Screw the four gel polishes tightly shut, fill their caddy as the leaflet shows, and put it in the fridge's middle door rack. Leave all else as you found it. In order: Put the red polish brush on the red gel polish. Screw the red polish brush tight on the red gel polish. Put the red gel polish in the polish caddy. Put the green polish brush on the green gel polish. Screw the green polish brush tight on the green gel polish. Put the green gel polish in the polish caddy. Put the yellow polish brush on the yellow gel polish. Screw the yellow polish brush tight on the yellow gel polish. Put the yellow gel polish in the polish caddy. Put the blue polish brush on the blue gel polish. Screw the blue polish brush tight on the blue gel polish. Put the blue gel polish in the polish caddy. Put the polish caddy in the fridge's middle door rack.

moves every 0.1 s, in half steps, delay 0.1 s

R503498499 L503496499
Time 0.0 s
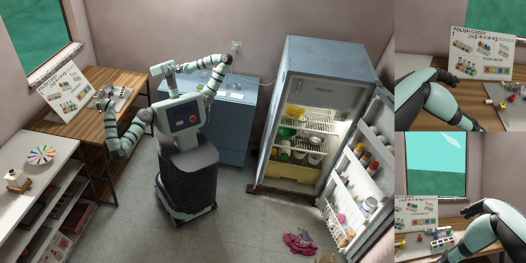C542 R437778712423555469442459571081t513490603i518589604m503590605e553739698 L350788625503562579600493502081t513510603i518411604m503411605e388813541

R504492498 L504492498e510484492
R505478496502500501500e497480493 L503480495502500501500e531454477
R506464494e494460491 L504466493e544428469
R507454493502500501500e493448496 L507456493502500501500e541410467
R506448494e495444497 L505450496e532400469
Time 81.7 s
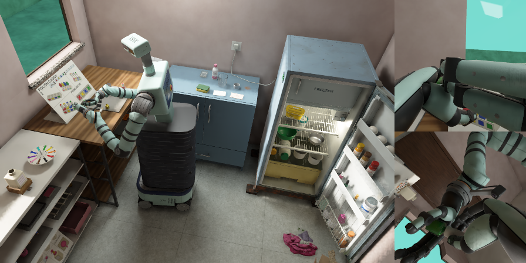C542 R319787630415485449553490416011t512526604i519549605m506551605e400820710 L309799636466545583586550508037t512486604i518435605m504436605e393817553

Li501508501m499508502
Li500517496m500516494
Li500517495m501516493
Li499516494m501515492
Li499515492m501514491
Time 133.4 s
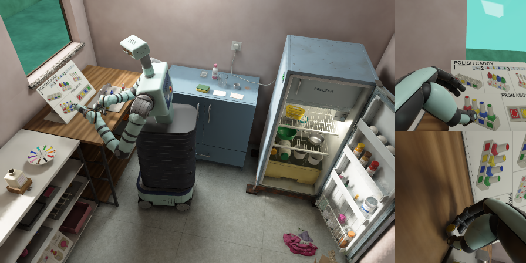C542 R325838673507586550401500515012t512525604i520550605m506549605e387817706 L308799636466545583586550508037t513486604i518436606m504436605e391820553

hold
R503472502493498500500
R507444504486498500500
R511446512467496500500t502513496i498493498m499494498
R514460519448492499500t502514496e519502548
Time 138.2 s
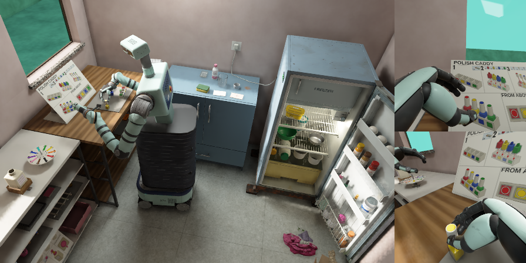C542 R335823684513563423401502485011t513525604i521550606m505548605e420826722 L308799636466545583586550508037t513486604i518436606m504436605e391820553

R502508501
R500506500
R501506498
R501498498t501511497i498493498m500496499
Rt500513496i498492497
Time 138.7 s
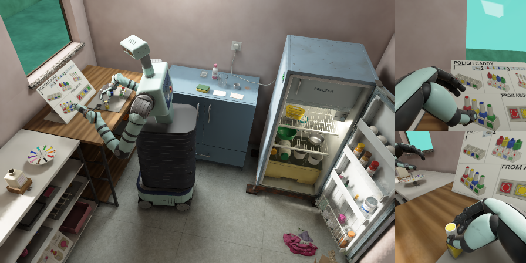C542 R335825684513563423401501485011t514525604i521550606m505548605e420826721 L309799636466545583586550508037t513486604i518436606m504436605e391820553

R500496500
hold
hold
hold
R503498499500506500500t500512497i499493498
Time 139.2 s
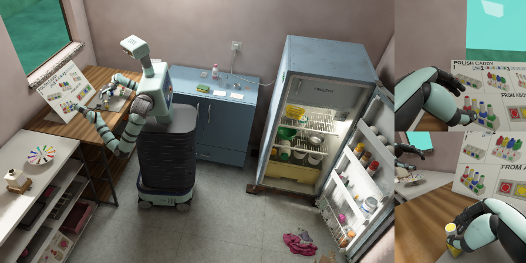C542 R335825684513563423401502485011t513525604i520550605m506548605e420826721 L308799636466545583586550508037t513486604i518436606m504436605e391820553

R507498500500530500500t500510497i499494498m500497498
R512500500500554500500e563520448
R514500500500566500500t500511497i498493498m499496498e572516452
R513500499500568500500t501512497i498492497m499495498e572510456
R511500498502568501500t501513496i498491497m499494497e562506445
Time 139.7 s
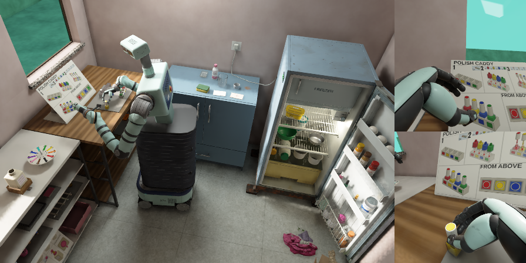C542 R336825684486563424402502520011t513526604i520551606m506549605e432829713 L309799636466545583586550508037t513486604i518436606m504436605e391820553

R512498496502568501500e553504430
R513498494500570500500e542502417
R512498493500564500500e529498419
R506496494500540500500e512498455
R502490497e497500498
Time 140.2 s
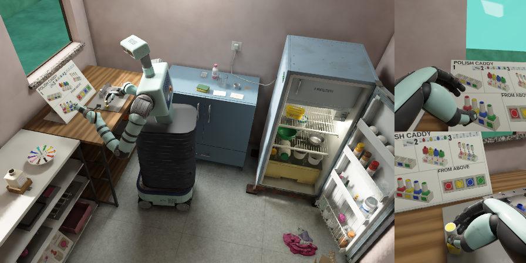C542 R337825684443563447433502574010t513527604i520551606m505548605e445830694 L308799636466545583586550508037t513486604i518436606m504436605e391820553

R502470501t501508498i499493498m500496499e482504512
R502448501501498503500e469506504
R497432491500486507500e458506509
R493426478501472513500e453504529
R487438468501458520500e460500562
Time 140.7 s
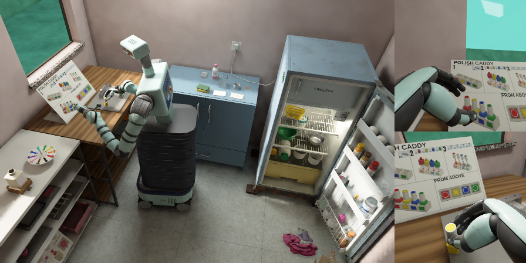C542 R337815683441562448434500575011t512526604i521550606m505548605e440831695 L308799636466545583586550508037t513486604i518436606m504436605e391820553

R484454463499448523500t502511497i498493497e464492591
R482462462500444526500t502512496i498492497m500496498e460484605
R481462459499442528500t502513496i498491497e455474606
R481462456499442528500
R481462456500442526500m500495498
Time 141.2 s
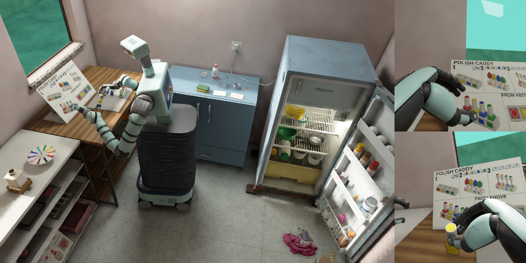C542 R333802671460551424409482536010t512526604i520550606m505548605e428828718 L308800636466545583586550508037t513486604i518436606m504436605e391820553

R481462456500442526500
R480460458499442528500e414438573
R480460458499442528500e410438551
R478460457498444525500m500498499e407448518
R476460456500444526500e406464479
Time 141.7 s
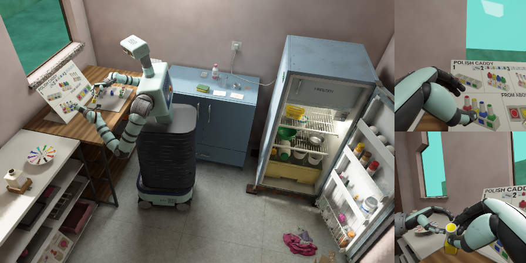C542 R328792658494546411411458484009t512526604i520550606m505546604e406813739 L308800636466545583586550508037t513486604i518436606m504436605e391820553

R477458454500442526500e405474452
R478456453500442526500
R479458451500444526500
R479462448500446526500
R479472448499450523500
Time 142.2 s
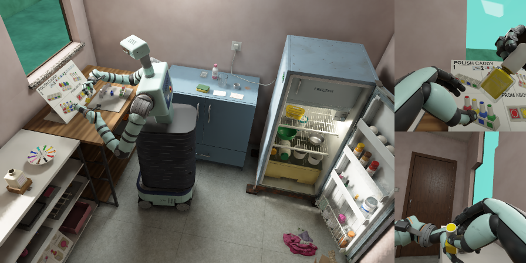C542 R323781646531549419445440443009t512527604i520550606m506546604e379803727 L308799636466545583586550508037t513486604i518436606m504436605e392820553

R478500453500468514500
R480530458501488506500
R483536467
R488532475
R496526481t501511497i499493497m499498499
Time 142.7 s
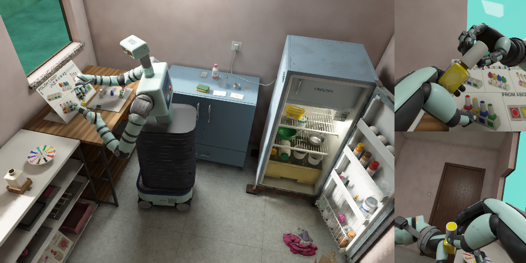C542 R316783635545553428469434432008t513527604i520550606m506546604e366795711 L308800635466544583586550509039t511487604i518436606m504436605e392820552

Rt500505499i499496499m499500501 Lt503498501
Lt504497501
Rt502507498i499494498m500499501
Rt502509498 Lt504495500
Rt503510497i499493497m500498501 Lt504494500
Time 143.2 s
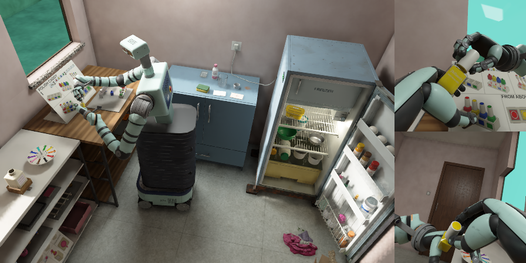C542 R314784633544553428469434432009t511526604i520550606m505546602e365794709 L309800635465542584585552509041t511489605i518436606m504436605e394820552

Rt503511497 Lt504494500
R512508493t503512496i499493498 Lt504495500
R509502497 Lt504495500
R507498500
R503494502i498492497m500497500
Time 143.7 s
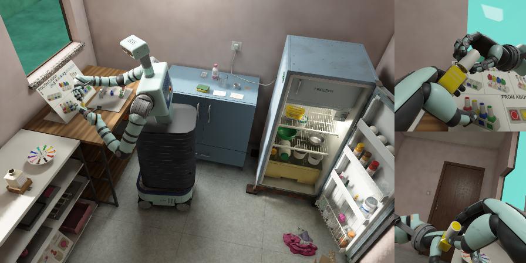C542 R314784634544554428469434432008t511527603i521550606m505546603e365794709 L309800635465542584585552509037t513486604i518436606m504436605e393820552

R502492504
R503490507
R503490507 Lt500500501
R502492504t501508498 Lt499501501
Rt501506499i498492497m500499499 Lt498503500
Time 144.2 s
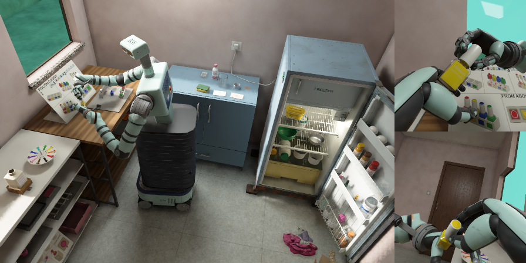C542 R314782635544554428468434431007t512528603i521551606m505544603e364793710 L308799636466544583586550509035t516483605i518436606m504436605e392820553

Ri498492498 Lt498502500
Ri499493498 Lt498502499
hold
hold
hold
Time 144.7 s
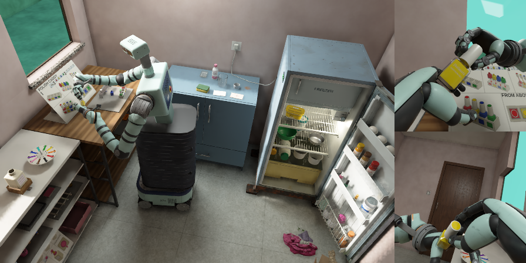C542 R314782635544554428468434431008t511527604i521550606m505544603e364793710 L308799636466545583586550508037t513486604i518436606m504436605e392820553

R506496502503508507500
R509494504505516515500
R512492508507520519500
R513492509509524523500
R514492507510526525500t502509498i498492498m500498500
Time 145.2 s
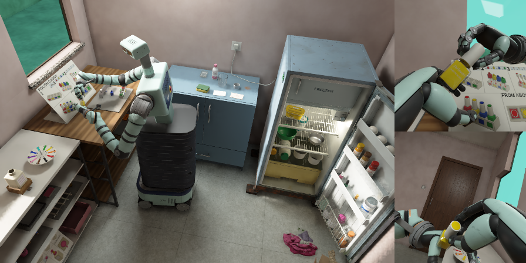C542 R315782636532560426467434432008t511527604i521550606m505544603e368796715 L308799636466545583586550508038t513486604i518436606m504436605e392820553

R514494504510526525500t502508498i498493498m500499500
R511494505509524523500t502510497i498492497m500498499
R512496503507522522500t503511497i498491497
R507502497506516516500t503512497m500498499
R499508490503510509500t503508498i498493498m499500500
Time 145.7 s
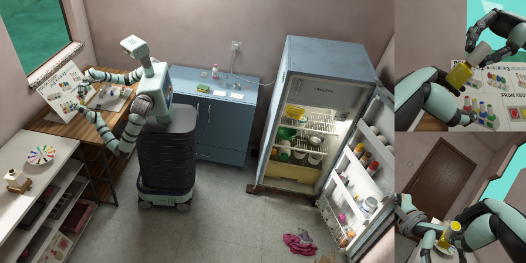C542 R317781637499570429467433434006t511527604i521550606m505543602e375801723 L308799636466545583586550508038t513486604i518436606m504436605e391820553

R494512487i498492497
R494516484
R494518484t502507498m500501501
R494516487t502504499i499494498m501503502
R498506492
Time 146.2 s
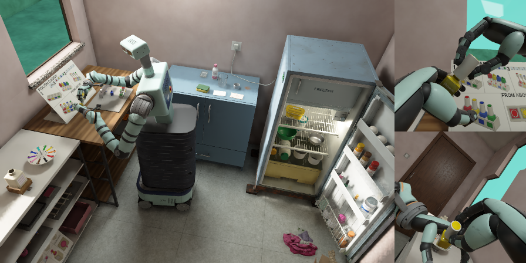C542 R314786633493571430466432435007t511528604i520551606m504543603e375803719 L308799636466545583586550508038t513486604i518436606m504436605e391820553

R499500497m501501500
hold
hold
Rt502506498i499494498
Rt502508498i498493498
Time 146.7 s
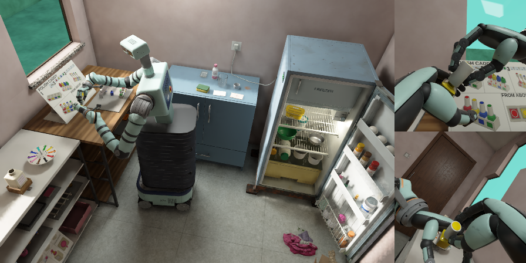C542 R314787633493571430466432435008t511527604i521551606m506545603e375803718 L308799636466545583586550508038t513486604i518436606m504436605e392820553

R503496502m499499500
hold
Rt502508498i499492498
Rt502506499i499493498m500500501
Rt502505499i499494498
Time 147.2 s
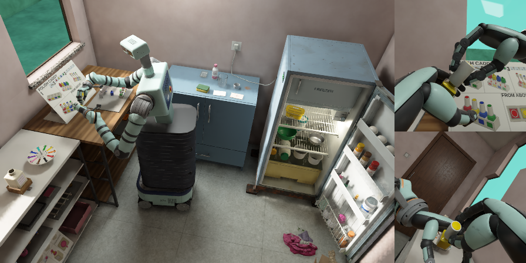C542 R314787633493571430466432435008t511527604i520551606m505544604e375803719 L308799636466545583586550508038t513486604i518436606m504436605e392820553

hold
hold
hold
R505494496501504503500
R508492491500506507500
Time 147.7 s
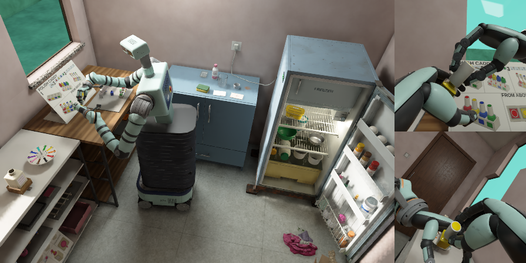C542 R314787633493571430466432435008t511527604i520550606m505544605e375803719 L308799636466545583586550508038t513486604i518436606m504436605e392820553

R507492490500504507500
R505492492499502504500
R503496495499502502500
hold
R502496501
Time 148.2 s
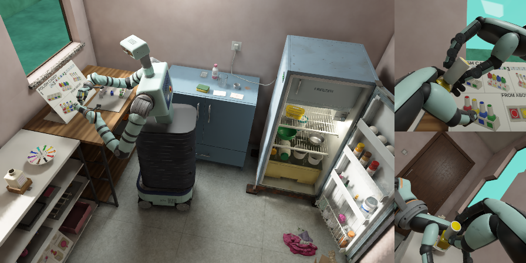C542 R315786631487571430467431436008t511527604i520550606m505544605e376805718 L308799636466545583586550508038t513486604i518436606m504436605e392820553

hold
hold
Li500510500m500510500
Li501513499m500513498
Li500517496m500516494
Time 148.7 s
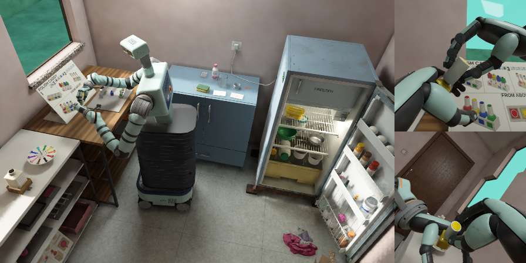C542 R315786631487571430467431436008t511527604i520550606m505544605e376805718 L308799636466545583586550508036t513486604i518438606m504438605e391820553

Li499517494m501515492
Li499516493m501515491
Li499515491m500513490
Li498512491m500512489
Li498512489m500511488
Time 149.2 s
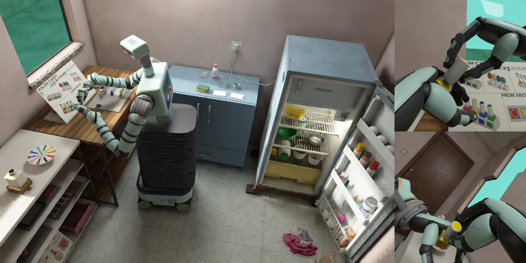C542 R315786631487571430467431436008t511527604i520550606m505544605e376805718 L308799636466545583586550508010t513486604i517464597m505462594e391820553

Li498511488m501510488
Li498510488m500508487
Li499505491m500505489
Li500500496m500502492
Lm500500494
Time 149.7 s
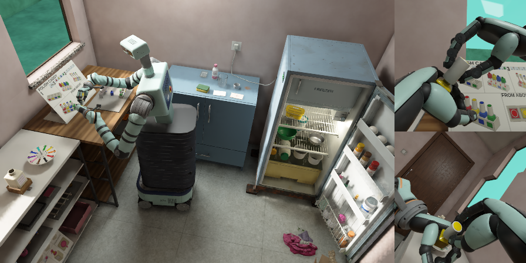C542 R315786631487571430467431436008t511527604i520550606m505544605e376805718 L308799636466545583586550508000t513486604i514480579m505477573e391820553

Lm500499494
Lm500498495
Lm500498495
Lm500498495
Lm500498495
Lm500497496
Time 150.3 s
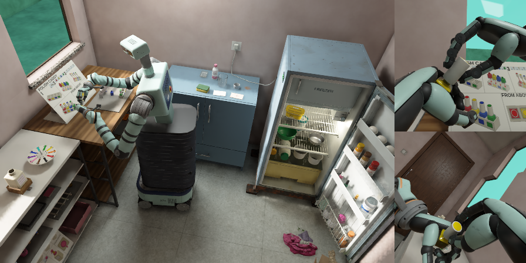C542 R315786631487571430467431436008t511527604i520550606m505544605e376805718 L308799636466545583586550508000t513486604i515479579m505474563e391820553

Lm500497496
Lm500497496
Lm500497496
Rt502505499i499495499 Lm500497496
Rt501502500i500498500 Lm500497496
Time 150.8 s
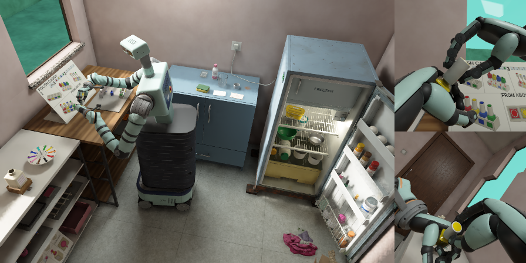C542 R315786631487570430467431436008t511526604i520550606m505544605e376805718 L308799636466545583586550508000t513486604i515479579m504471559e391820553

R504496501t500499500i500501500
Rm500501500 Lm501497495
R503496499502498501500t500499500i500502500m500503500
R507494500516478523500t500498500i500503500m500504500
R516492498537454550500t501495499i500505499m500506500
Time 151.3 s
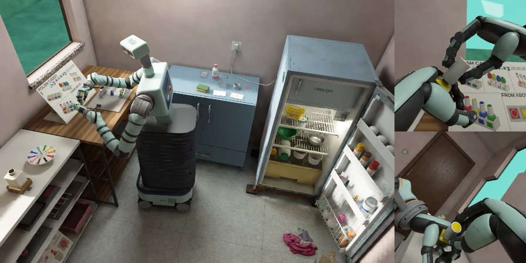C542 R315786631487572432471431433012t510525605i521552606m505546604e376804718 L308799636466545583586550508000t513486604i515479579m505470559e392820553

R514494497541440565500t501491500i499509500m500513501
R508494498537434567500t502494500i500508500m500514501
R506494499535432568500i500505500 Lm499497496
R506496499531432570500m500504500 Lm499497495
R507496500529430569500 Lm499498495
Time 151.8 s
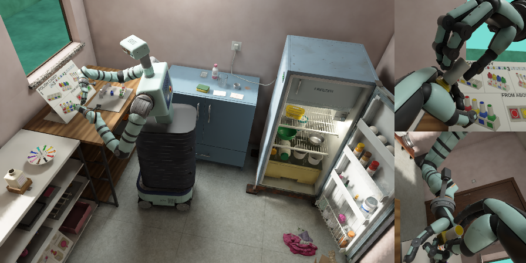C542 R317786631473580447552467422032t512517604i520561606m505562606e364790715 L308800636466545583586550509000t513486604i515479579m504470559e392820553

R506496502528428566500 Lm499498494
R503498502528426563500m501499500 Lm500498494
R502498501530424560500i500499500 Lm501498494
R503496499534424558500
R504496501537426557500e482456465
